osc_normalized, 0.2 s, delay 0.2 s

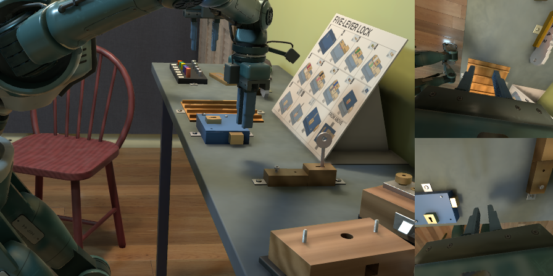R 456 -140 80, 0 0 -100, 16 -99 0, 18. L 443 326 148, 0 1 -100, 100 0 0, 41. Base. Camera 153 -1429 438, 17 94 -29, 99 -16 5

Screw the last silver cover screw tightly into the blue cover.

[0.058, -0.271, 0.003, -0.009, 0.001, 0.513, 0.66, 0.000, 0.000, 0.000, 0.000, 0.000, 0.000, 0.26, 0.000, 0.000, 0.000]
